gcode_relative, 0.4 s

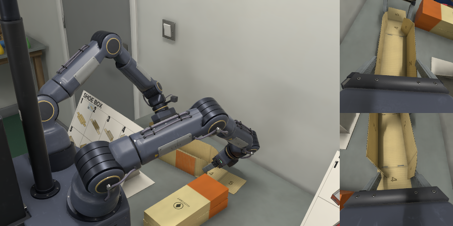R 603 -116 47, -9 64 -76, 98 19 4, 88. L 561 76 92, 2 -65 -76, -97 -18 13, 110. Base. Camera -291 -912 947, 56 67 -49, 77 -64 1

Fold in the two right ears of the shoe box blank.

T1 G91 G1 X-6.5 Y-1.6 Z-10.6 A-0.3 B1.9 C0.2 S44.4
